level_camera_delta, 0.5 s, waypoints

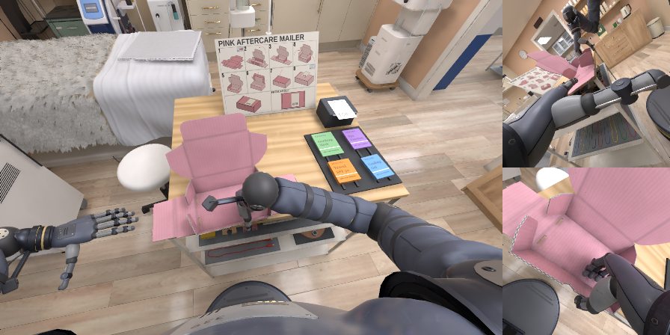R -17 567 224, 3 94 -33, -25 33 91, 44, tips 15 17 124, 21 74 125, 4 78 125, -13 78 122, -27 80 109. L -415 622 180, 38 91 14, -86 41 -31, 96, tips 122 -1 31, 27 -144 97, 4 -154 101, -18 -145 97, -39 -123 85. Base. Head -8 54. Camera 1481, 0 81 59, 100 0 0

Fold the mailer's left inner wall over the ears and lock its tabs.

R500502502500499500491t500500500i500490500m499490500r500490500l500490500 L500500499500500500500t500500500i500500500m499500500r500500501 B500500500
